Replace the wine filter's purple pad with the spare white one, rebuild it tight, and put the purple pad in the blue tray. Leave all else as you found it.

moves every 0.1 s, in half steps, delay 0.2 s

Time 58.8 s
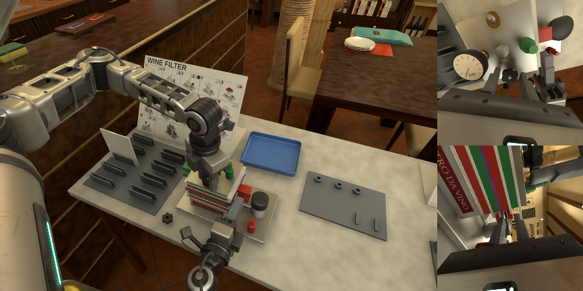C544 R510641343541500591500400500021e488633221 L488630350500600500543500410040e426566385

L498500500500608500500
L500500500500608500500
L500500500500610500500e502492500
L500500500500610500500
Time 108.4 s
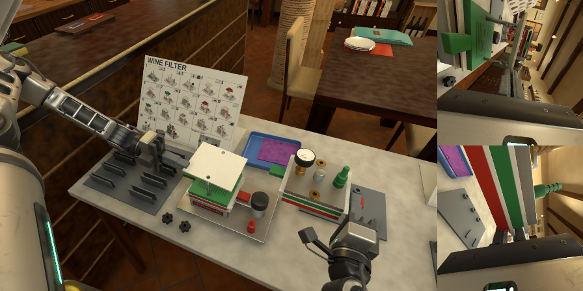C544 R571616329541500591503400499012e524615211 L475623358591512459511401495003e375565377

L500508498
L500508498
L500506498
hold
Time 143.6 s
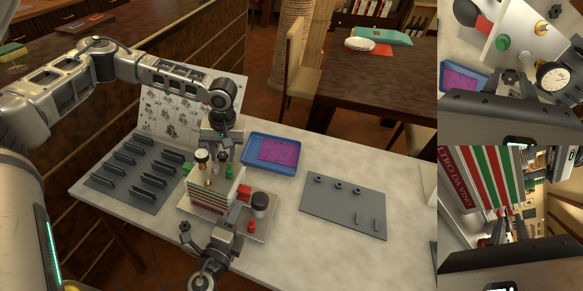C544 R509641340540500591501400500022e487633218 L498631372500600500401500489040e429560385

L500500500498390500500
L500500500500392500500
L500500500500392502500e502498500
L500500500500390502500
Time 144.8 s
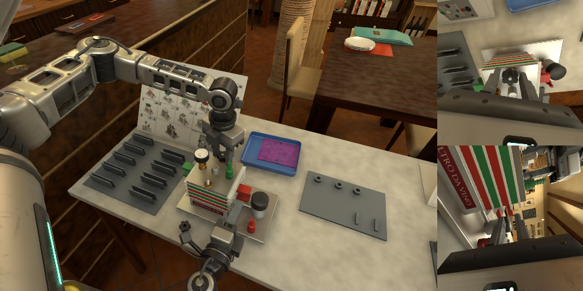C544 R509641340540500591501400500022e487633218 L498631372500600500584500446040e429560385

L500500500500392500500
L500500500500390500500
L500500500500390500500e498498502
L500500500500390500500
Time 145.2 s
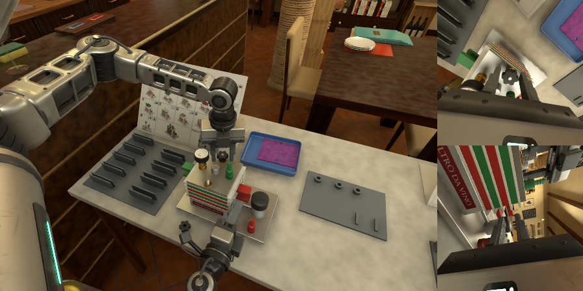C544 R509641340540500591501400500022e487633218 L498631372500600500597500525040e429561385

L500500500500398500500
L500500500500438500500
L500500500500478500500
hold
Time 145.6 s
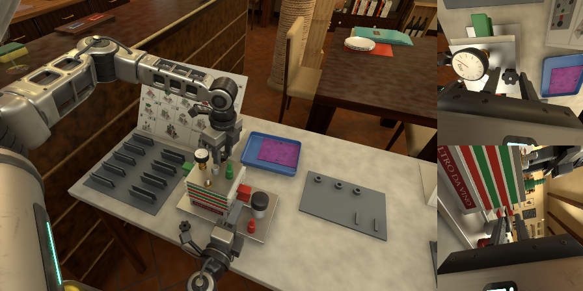C544 R509641340540500591501400500022e487633218 L498631372500600500553500585040e429561385

L500500500500500500460
hold
hold
hold
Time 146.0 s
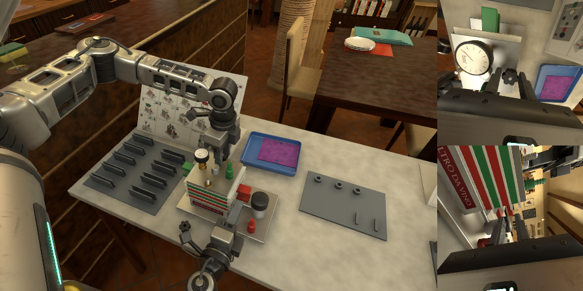C544 R509641340540500591501400500022e487633218 L498631372500600500549500587032e429561385

L500500500500508500500
L500500500500546500500
L500500500500588500500e500492502
L500500500500606500500
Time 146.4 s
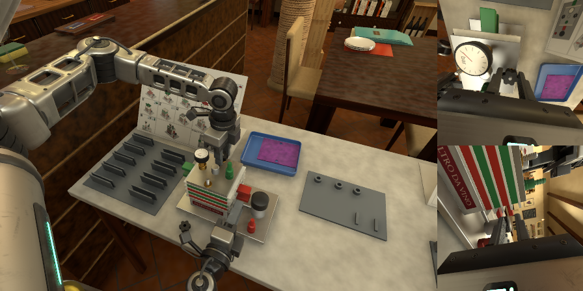C544 R509641340540500591501400500022e487633218 L498631372500600500561500579031e429561385

L500500500500608500500
L500500500500608500500
L500500500500610500500e500498500
L500500500500610500500
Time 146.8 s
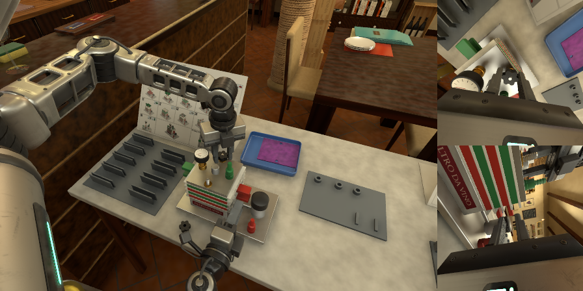C544 R509641340540500591501400500022e487633218 L498631372500600500599500511031e429561385

L500500500500610500500
L500500500500610500500e500498502
L500500500500610500500
L500500500500608500500
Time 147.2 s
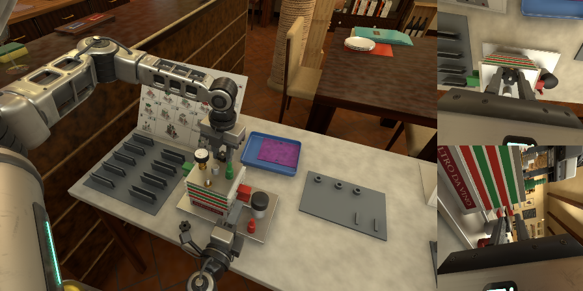C544 R509641340540500591501400500022e487633218 L498631372500600500575500434031e429560385

L500500500500608500500e500498500
L500500500500610500500
L500500500500610500500
L500500500500610500500e500498502
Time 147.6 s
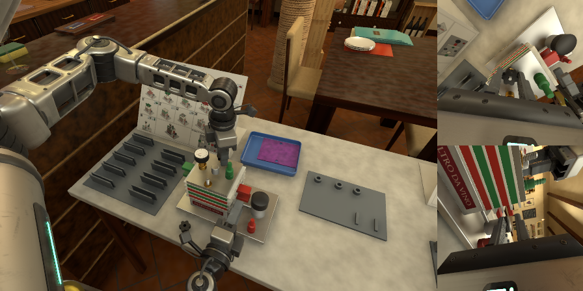C544 R509641340540500591501400500022e487633218 L498631372500600500503500400031e429560385

L500500500500610500500
L500500498500610500500
L500500498500608500500
L500500498500608500500e502496500
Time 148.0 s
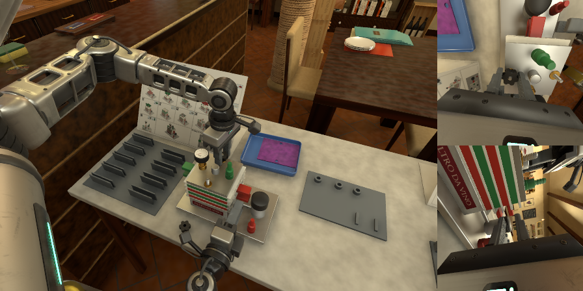C544 R509641340540500591501400500022e487633218 L498631372500600500428500430031e428561385

L500500498500610500500
L500500498500610500500
L500500498500610500500
L500500498500610500500e502496500
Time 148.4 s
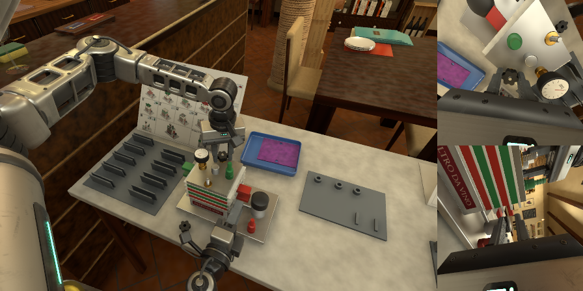C544 R509641340540500591501400500022e487633218 L498631372500600500400500505031e428561385

L500500498500610500500
L500500498500610500500
L500500498500610500500
L500500498500608500500e502496502
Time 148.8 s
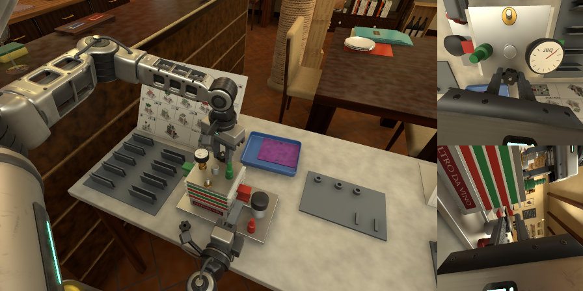C544 R509641340540500591501400500022e487633218 L498631372500600500436500577031e429561385

L500500498500602500500
L500500500500564500500
L500500500500522500500
L500500500500504500500
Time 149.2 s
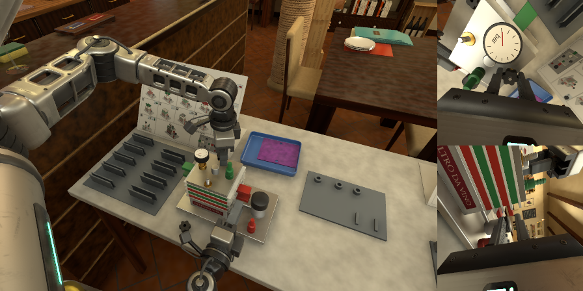C544 R509641340540500592501400500022e487633218 L498631372500600500498500600031e429561385

hold
hold
L500500500500500500510
L500500500500500500509
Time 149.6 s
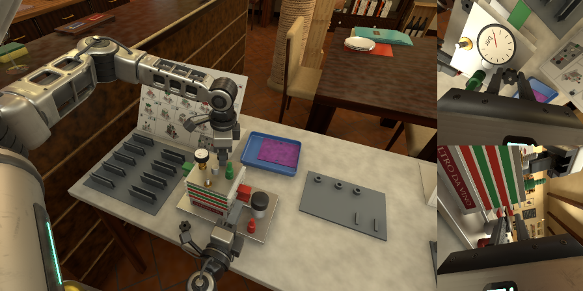C544 R509641340540500591501400500022e487633218 L498631372500600500500500600031e429561385

hold
hold
L500500500500492500500
L500500500500454500500
L500500500500412500500e500496500
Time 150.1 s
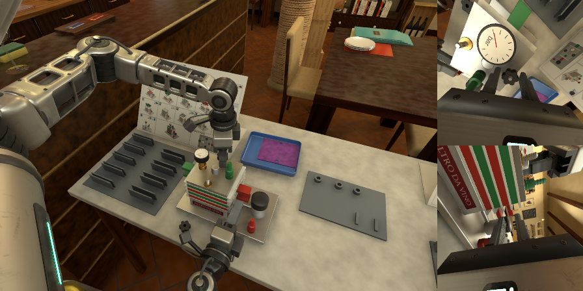C544 R509641340540500591501400500022e487633218 L498631372500600500499500600040e429561385

L500500500500394500500
L500500500500392500500
L500500500500392500500
L500500500500390500500e500496502
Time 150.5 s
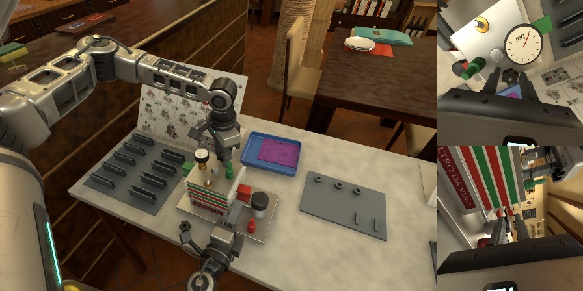C544 R509641340540500591501400500022e487633218 L498631372500600500440500580040e429561385

L500500500500390500500
L500500500500392500500
L500500500500392500500e502498500
L500500500500390500500
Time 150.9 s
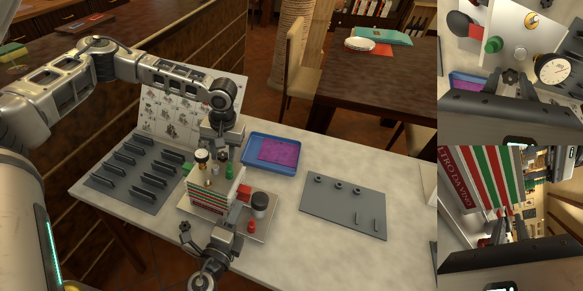C544 R509641340540500591501400500022e487633218 L498631372500600500401500510040e428561385

L500500500500390500500
L498500500498390500500e500498502
L500500500498390500500
L500500500500392500500
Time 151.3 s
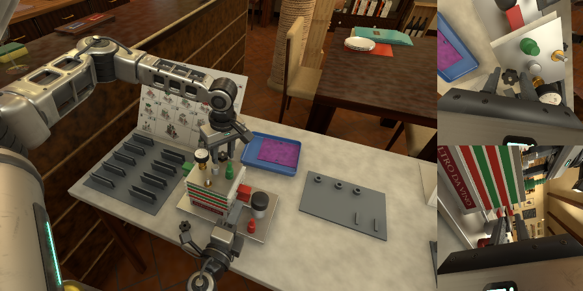C544 R509641340540500591501400500022e487633218 L498631372500600500425500434040e428560385

L500500500500392502500
L500500500500390502500e502498500
L500500500500390500500
L500500500500392500500
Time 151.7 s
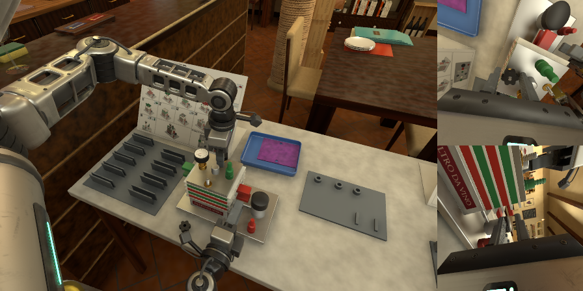C544 R509641340540500591501400500022e487633218 L498631372500600500497500400040e429561385

L500500500500392500500e500496502
L500500500500390500500
L500500498500390500500
L500500500500390500500
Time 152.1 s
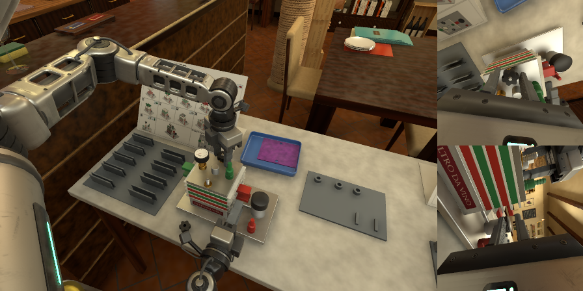C544 R509641340540500591501400500022e487633218 L498631372500600500571500430040e429560385

L500500500500392500500e500498500
L500500500500392500500
L500500500500390500500
L500500500500390500500e500496502
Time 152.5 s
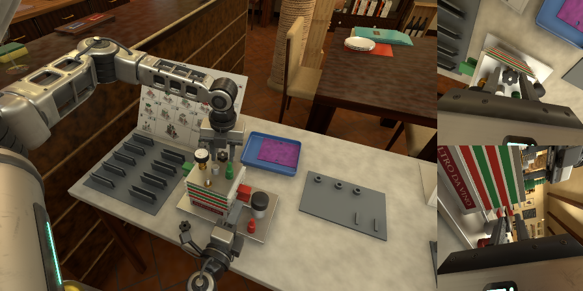C544 R509641340540500591501400500022e487633218 L498631372500600500600500505040e429561385

L500498502500390500500
L502498500500398500500
L500502500500436500500
hold
